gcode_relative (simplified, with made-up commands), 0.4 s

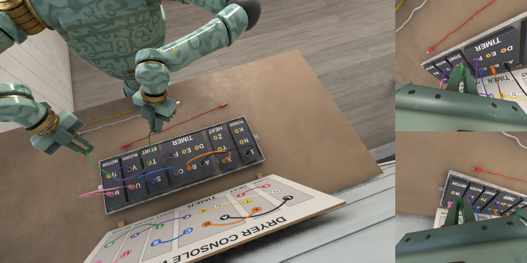R 530 -168 996, 30 21 -93, -56 83 1, 12. L 530 48 993, 26 -25 -93, 66 75 -1, 13. Base. Camera 790 113 1534, -36 10 -93, 31 95 -2

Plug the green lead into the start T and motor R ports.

T1 G91 G1 X53.4 Y-0.5 Z-49.9 A10.9 B-15.6 C-1.7 S0.3
T2 G91 G1 X54.3 Y-52.0 Z-47.2 A-12.9 B-14.1 C1.6 S0.4
